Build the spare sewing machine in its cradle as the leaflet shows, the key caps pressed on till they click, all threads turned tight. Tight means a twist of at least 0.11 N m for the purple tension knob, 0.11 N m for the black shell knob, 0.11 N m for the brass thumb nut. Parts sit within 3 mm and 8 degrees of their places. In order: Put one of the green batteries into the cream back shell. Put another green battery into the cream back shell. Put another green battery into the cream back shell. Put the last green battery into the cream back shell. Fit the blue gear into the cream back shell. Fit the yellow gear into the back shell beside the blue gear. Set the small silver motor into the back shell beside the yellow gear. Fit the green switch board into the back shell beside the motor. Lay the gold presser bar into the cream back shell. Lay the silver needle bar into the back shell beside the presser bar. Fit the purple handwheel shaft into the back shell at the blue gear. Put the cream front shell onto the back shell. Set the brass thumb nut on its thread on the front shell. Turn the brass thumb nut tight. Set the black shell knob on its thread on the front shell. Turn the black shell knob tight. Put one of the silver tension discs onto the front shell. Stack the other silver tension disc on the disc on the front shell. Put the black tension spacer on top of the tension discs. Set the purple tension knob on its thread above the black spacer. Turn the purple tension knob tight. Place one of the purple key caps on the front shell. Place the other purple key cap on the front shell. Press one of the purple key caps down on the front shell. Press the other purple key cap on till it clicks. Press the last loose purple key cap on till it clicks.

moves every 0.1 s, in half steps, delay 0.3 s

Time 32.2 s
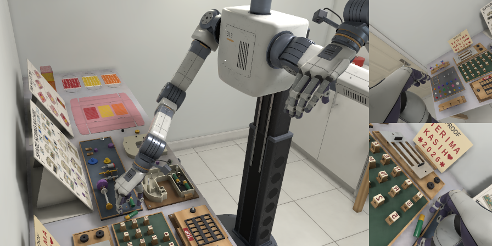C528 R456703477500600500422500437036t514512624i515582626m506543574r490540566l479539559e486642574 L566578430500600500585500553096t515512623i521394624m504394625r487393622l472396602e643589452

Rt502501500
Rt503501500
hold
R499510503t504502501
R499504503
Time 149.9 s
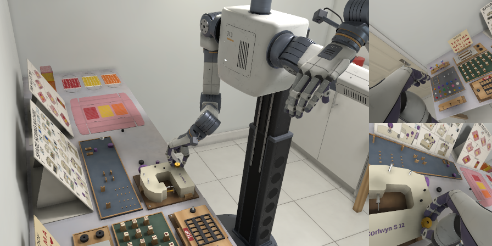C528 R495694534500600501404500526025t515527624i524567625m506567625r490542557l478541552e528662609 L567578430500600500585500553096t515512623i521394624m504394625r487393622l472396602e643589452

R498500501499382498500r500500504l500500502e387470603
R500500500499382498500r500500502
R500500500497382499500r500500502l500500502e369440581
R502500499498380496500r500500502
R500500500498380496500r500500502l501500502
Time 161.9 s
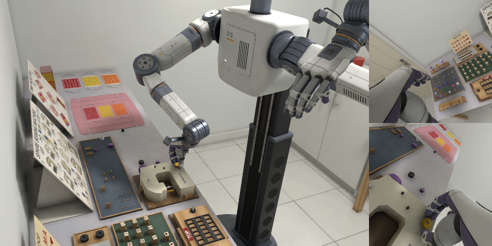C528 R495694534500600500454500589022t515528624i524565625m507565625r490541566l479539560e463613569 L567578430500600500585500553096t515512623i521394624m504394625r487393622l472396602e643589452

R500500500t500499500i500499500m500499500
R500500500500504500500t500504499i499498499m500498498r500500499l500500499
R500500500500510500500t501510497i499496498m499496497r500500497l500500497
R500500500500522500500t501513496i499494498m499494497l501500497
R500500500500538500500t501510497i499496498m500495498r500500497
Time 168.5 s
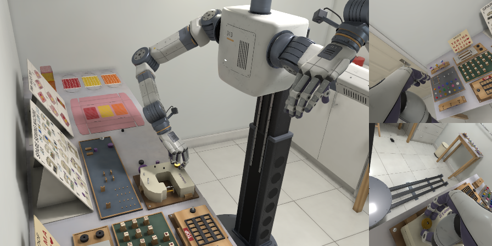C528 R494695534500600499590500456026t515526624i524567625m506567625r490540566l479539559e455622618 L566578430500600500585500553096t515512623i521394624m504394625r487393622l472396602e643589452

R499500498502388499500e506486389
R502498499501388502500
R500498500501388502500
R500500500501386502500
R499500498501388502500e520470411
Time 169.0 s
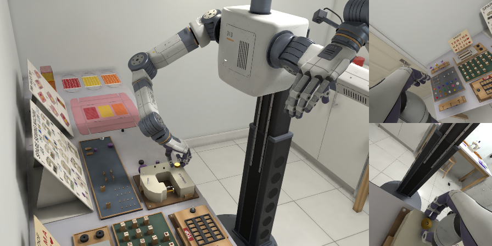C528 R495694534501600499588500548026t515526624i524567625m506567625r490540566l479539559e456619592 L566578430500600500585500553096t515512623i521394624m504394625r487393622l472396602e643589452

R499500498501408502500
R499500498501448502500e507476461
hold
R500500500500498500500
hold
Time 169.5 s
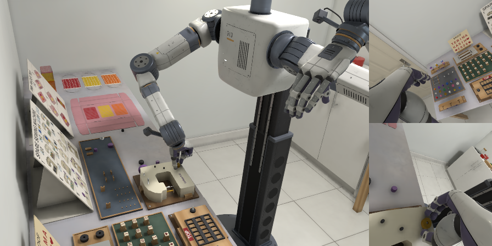C528 R495694534500600500526500597026t515526624i524567625m506567625r490540566l479539559e460614575 L567578430500600500585500553096t515512623i521394624m504394625r487393622l472396602e643589452

Rt500504500i500495500m500495500
R500500500500502500500
R500502500t500504500i500494500m500495500
R498502501500504500500t500504500i500494500m500495500
Ri500499500m500495500
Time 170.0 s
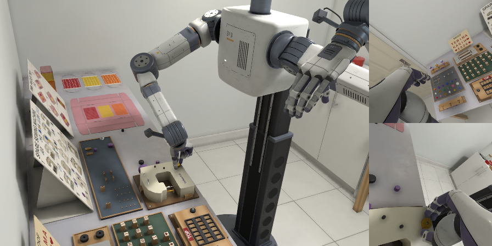C528 R495694534500600500525500597020t515529624i524564626m506564625r490540566l479539559e460614574 L567578430500600500585500553096t515512623i521394624m504394625r487393622l472396602e643589452

R500500500500504500500t501500500i500498499m500499499
Rt501505498i499496498m500497498r500500499
R499500498500504500500t501509497i499494498m500496497r500500497l500500497
R499500498500508500500i499495499m500496498
R500500500500522500500r500500497
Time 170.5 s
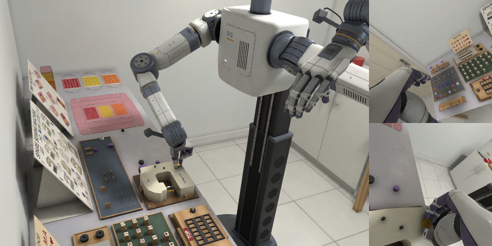C528 R495695534500600500528500596016t515530624i524561625m506561625r490540566l479539559e460614575 L567578430500600500585500553096t515512623i521394624m504394625r487393622l472396602e643589452

R500500500500538500500r500500497l501501498
R500500500500566500500m500495498l501501498
R500500500500592500500r500500497l500501498e480514566
R498500501500608500500
R498500501500614500500t502508498i499494498r500500497l500500498
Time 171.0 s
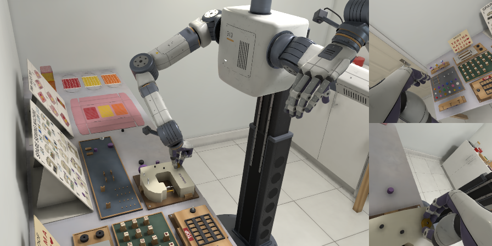C528 R495695534500600500552500585014t514531624i524561626m506561625r491540561l479540555e459616580 L567578430500600500585500553096t515512623i521394624m504394625r487393622l472396602e643589452

R500500500500616500500t502509498e483514608
R500500500500616500500t502510498i499493498m499494498r499501498l500501498
R498500501497614499500t502511497
R498500501497614499500l500501499e499502608
R500500500498614501500t502511497r500501499
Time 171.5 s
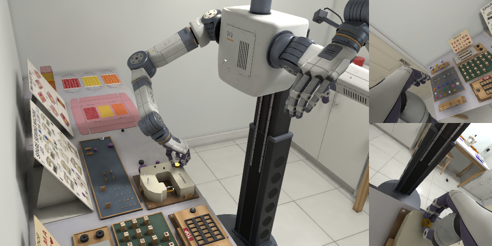C528 R495695534500600501600500505014t515531624i524560625m506560625r490540558l479541552e454620603 L567578430500600500585500553096t515512623i521394624m504394625r487393622l472396602e643589452

R502500499500612500500e533532600
R502500499499610498500e570572606
R501500502497608499500r500502499e589584594
R501500502498608501500
R502500499501612502500
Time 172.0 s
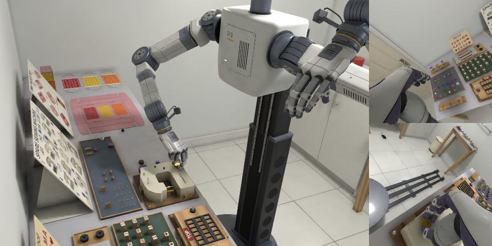C528 R495695534501600501561500420013t515531624i524560626m506560625r490541556l478542551e460626628 L566578430500600500585500553096t515512623i521394624m504394625r487393622l472396602e643589452

R502500499501614502500
R502500499501616502500
R499500498501616502500
R499500498501616502500
R499500498501616502500
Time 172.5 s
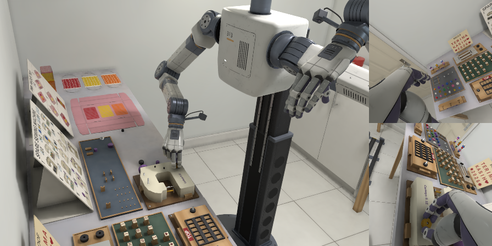C528 R495695534501600500470500405013t515531624i524560626m506560625r490543556l478542551e486646639 L566578430500600500585500553096t515512623i521394624m504394625r487393622l472396602e643589452

R501500497501618502500e632552416
R501500497503616501500
R500500500503614501500
R502500499503584501500
R502498499503542501500
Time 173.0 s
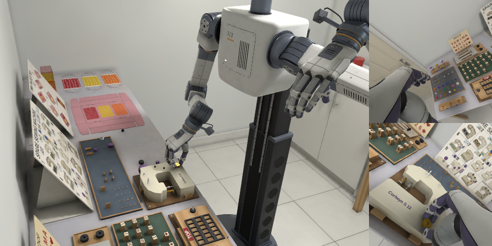C528 R494695534501600499404501473013t514531624i524559625m506559625r490543556l478542551e519661624 L567578430500600500585500553096t515512623i521394624m504394625r487393622l472396602e643589452

Rm500496498
Rt503508498i498496499m500497499
Rt503509497i498496498
R502500499t504511497i498495498m500496498
Rt503512497i499493498m500495498
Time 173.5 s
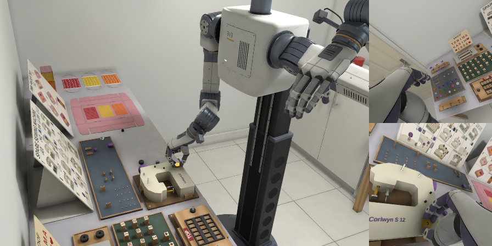C528 R494695534501600499401501510014t514531624i524560626m506560625r490543556l478542551e529663613 L566578430500600500585500553096t515512623i521394624m504394625r487393622l472396602e643589452

Ri499493498
R500500500
hold
hold
Rt502508498i499496498m500496498
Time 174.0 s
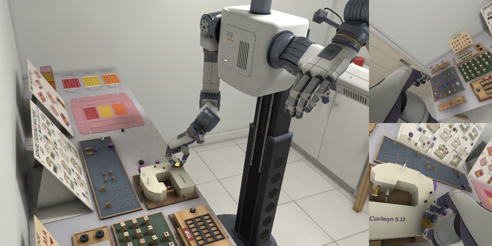C528 R495695534501600500401501510014t514531624i524560626m506560625r490543556l478542551e529662613 L567578430500600500585500553096t515512623i521394624m504394625r487393622l472396602e643589452

R500502500501498502500t501502500i500499500m500499500
R500500500501494502500t500498500i500502500m500502500
R500500500500488500500t500497500i500504500m500504500e484500513
R500500500500472500500t500495500i500507500m500507500r500499501l500500501
R500502500500450500500i500506500r500498504
R500500500500424500500t501498500l501498505
R500500500499402498500t501500500i500501500r500499507l500499503e403476586
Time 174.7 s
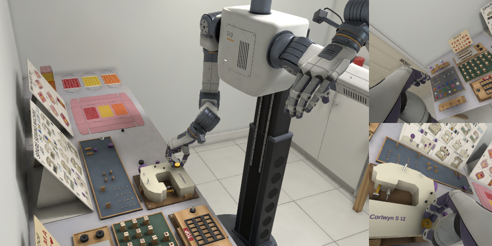C528 R495695534500600500400500504019t514529624i524563625m506563625r490543556l478542551e526662616 L567578430500600500585500553096t515512623i521394624m504394625r487393622l472396602e643589452

R498500501499390498500r500499505l501497504
R498500501499388498500r500499504l501498503e369446578
R500500500497388499500r500500502
R500500500497388499500r500500502
R500500500499388498500i499499500l500501501
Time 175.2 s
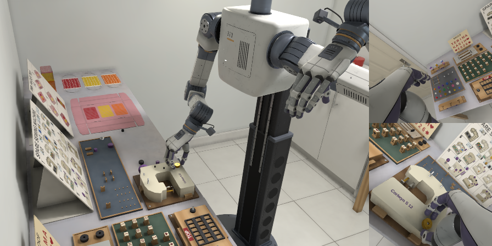C528 R495695534500600501424500435027t515526624i524568626m506568626r490540563l479539556e503656634 L567578430500600500585500553096t515512623i521394624m504394625r487393622l472396602e643589452

R498500501499388498500
R498500501499390498500
R498498501499396498500l500500501
R497498499499430498500
hold
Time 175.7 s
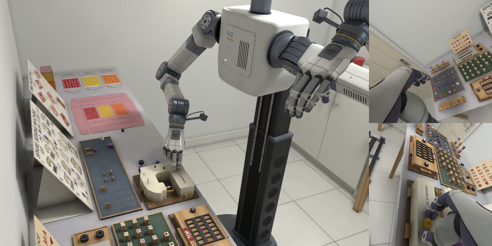C528 R495695534499600500510500401026t515526624i523567626m506568626r490540566l479539559e472636637 L567578430500600500585500553096t515512623i521394624m504394625r487393622l472396602e643589452

hold
hold
hold
R500502500t500505500i501494500m500495500
R500504500500502500500
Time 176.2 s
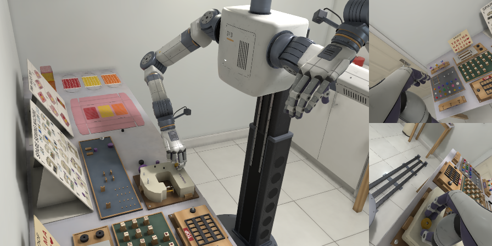C528 R495695534500600500548500412026t515526624i523567626m506568626r490540566l479539559e464630632 L567578430500600500585500553096t515512623i521394624m504394625r487393622l472396602e643589452

Rt500505500i500494500m500494500
R501502502500504500500t500499500i500494500m500494500
Rt500499500m500494500
R500502500t500502499i500498499m500499499
R498502501502502499500t501512497i499496498m500497498r500500499l500500499
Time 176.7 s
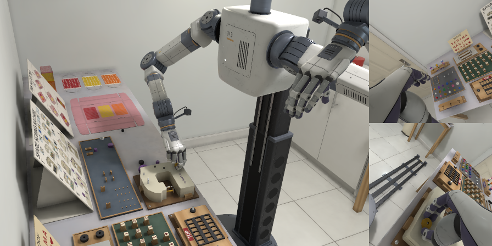C528 R495695534500600500547500412017t515530625i524561626m506562626r490540566l479539559e464630633 L567578430500600500585500553096t515512623i521394624m504394625r487393622l472396602e643589452

R498502501500504500500t502521494i498493497m500494496r500500497l500500497
R500500500500506500500t503525492i498489496m500490495l501500497
R500500500500510500500t503523492r500500497
R500500500500522500500i498488495r500500497l501501497
R500500500500534500500i497488496
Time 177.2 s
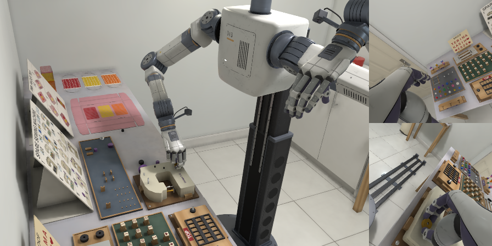C528 R495695534500600500545500410013t515531624i524559625m506560625r490540564l479539557e465630633 L566578430500600500585500553096t515512623i521394624m504394625r487393622l472396602e643589452

R502500499500544500500r500500497l500500498
R500500500500550500500i497489496m499489495r500500497l500500498
R499500498500554500500
R499500498501556502500t508522492r499501498l500501498
R499500498501556502500
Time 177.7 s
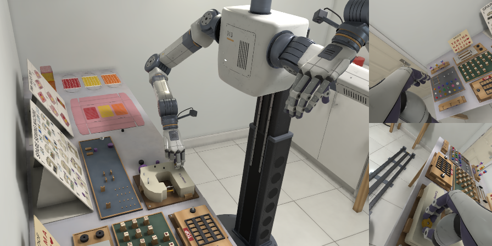C528 R495695534501600500520500402012t512532624i524558625m506560625r491540560l479539554e472636638 L567578430500600500585500553096t515512623i521394624m504394625r487393622l472396602e643589452

R499500498500556500500
R498500501500554500500t511522492r500501499l500501499
R498500501501552502500
R500500500500500500500
Rt513522492m499487494r500501499l500501500
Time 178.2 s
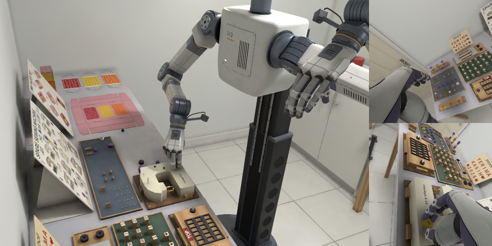C528 R495695534501600500474500404011t509532624i524557625m506561625r490541557l479540552e487647640 L567578430500600500585500553096t515512623i521394624m504394625r487393622l472396602e643589452

hold
hold
hold
R500500500500504500500
R498500501500520500500
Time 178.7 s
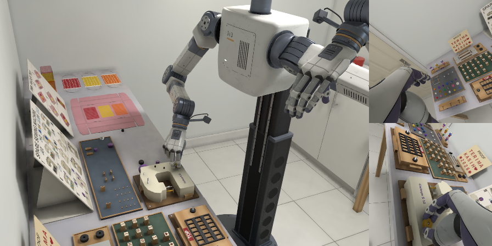C528 R495695534501600500470500405012t513532624i525558625m505560625r490542556l478542551e488647640 L566578430500600500585500553096t515512623i521394624m504394625r487393622l472396602e643589452

R498500501500534500500
R500500500500530500500t511522492i497488496m500488495r500501500
hold
hold
hold
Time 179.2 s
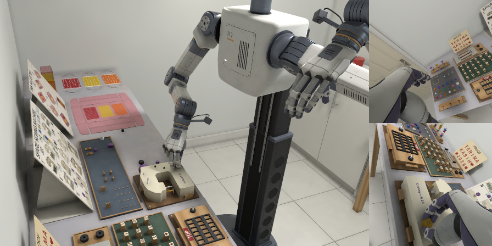C528 R495695534501600499457500410012t512532624i525558625m505561625r490542556l478542551e493650639 L567578430500600500585500553096t515512623i521394624m504394625r487393622l472396602e643589452

Rt503520492
R498500501
Rt500516495i497492497m500490496
Rt500506499i499497499m500496499
R498500501500498500500t500499500i500501500m500501500
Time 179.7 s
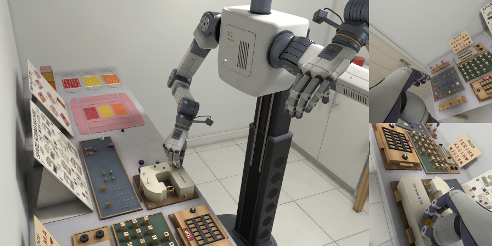C528 R495695534501600499454500411010t521534624i525556625m505561625r490543556l478542551e494650639 L567578430500600500585500553096t515512623i521394624m504394625r487393622l472396602e643589452

R498502501500494500500t501497500i501503500m500503500
R500502500500490500500t501496500i500505500m500505500
Rt498494500i500510500m500507500r500498504l500500502
R500500500500496500500t496496500i500511500m501507500r500499503l501498505
Rt496498500i499509500r500497504l501497504
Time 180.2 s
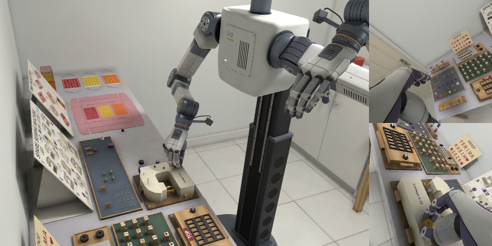C528 R495695534501600499456500410015t520531624i525559625m505563625r490543556l478542551e493650639 L567578430500600500585500553096t515512623i521394624m504394625r487393622l472396602e643589452

Rt497500500m502503500r500499505l500498504
Rt498500500i499499500l500500503
Ri500497500m501499500r500500505l500500504
Rt500507499m500497500r500500502l501500502
Rt501515497i499495499m499493498r500500499l501500499
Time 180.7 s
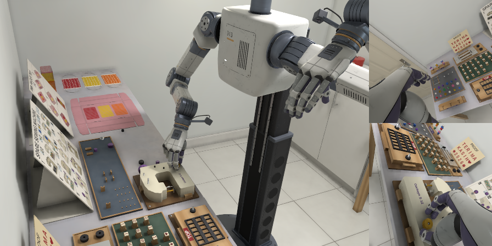C528 R495695534501600499459500409029t516526624i524571625m507570625r490540562l478539556e492649639 L567578430500600500585500553096t515512623i521394624m504394625r487393622l472396602e643589452

Rt501521494i499491498m499490497r500500497
R498500501501500502500t501519494i499491498m499491497r500500497l501500497
R495500498501502502500t501518493i499493498m500492497r500500497
Rm500491497r500500497l500500498
R495500498501504502500t501518493i499493498r500500497l500500498
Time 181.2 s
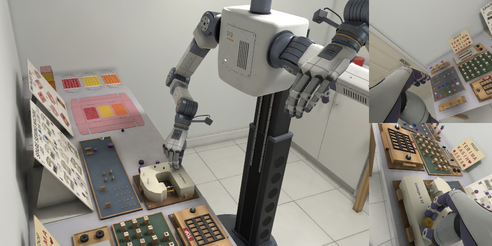C528 R495695534501600500459500409014t516534623i523564624m506564624r490540563l479540557e492649639 L567578430500600500585500553096t515512623i521394624m504394625r487393622l472396602e643589452

Rr500500497l500500498
Rl500501498
R495500498500504500500i499494498m499492497r500501498l500501498
hold
R495500498500506500500
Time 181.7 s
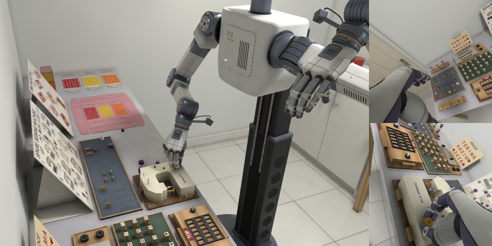C528 R495695535500600500457500410014t517534623i523563624m507564624r491540559l479540554e493650639 L567578430500600500585500553096t515512623i521394624m504394625r487393622l472396602e643589452

R495500498500508500500r499501499l500501499
R496500497498522501500
R496500497499534503500e536520486
R496500497501546502500t501519493r500501499
R495500498500548500500
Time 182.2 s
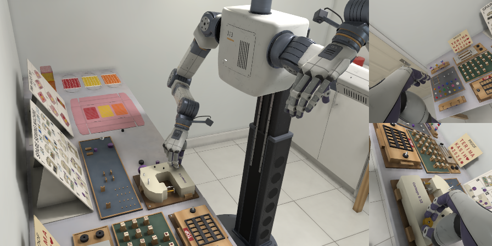C528 R495695535501600500452501412014t516534623i523562624m506564624r490541557l479541552e495651638 L567578430500600500585500553096t515512623i521394624m504394625r487393622l472396602e643589452

R495500498500542500500
R495500498501530502500
R495500498501522502500t506519493i499495499r500501499l500500499
R493500499501518502500
R493500499500518500500
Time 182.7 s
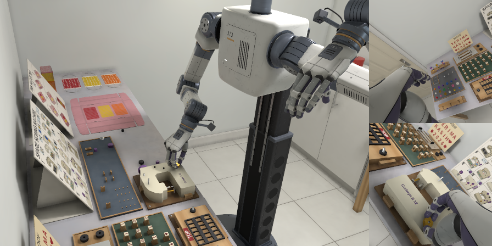C528 R495695534501600500426501433013t512535623i523562624m506564624r490542556l478542551e506657633 L567578430500600500585500553096t515512623i521394624m504394625r487393622l472396602e643589452

R496500500500520500500t508519493
R495500498499532503500
R495500498501542502500
R496500500501540502500t509519493e536512466
R496500500500530500500
